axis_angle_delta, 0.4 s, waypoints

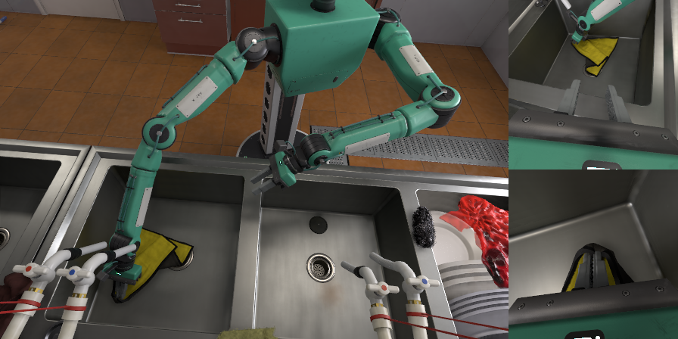R 579 -859 38, 52 -36 -78, -50 -86 6, 2. L 471 -351 357, -1 -82 -57, -94 21 -28, 40. Camera 875 -512 1089, -52 20 -83, 30 95 4

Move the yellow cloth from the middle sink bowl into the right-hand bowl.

right position: 0.4 -0.9 -1.2; rotation: -0.66 -0.37 -0.65 1.0; gripper: 0.0
left position: -0.1 0.5 0.5; rotation: 0.39 -0.79 -0.47 0.6
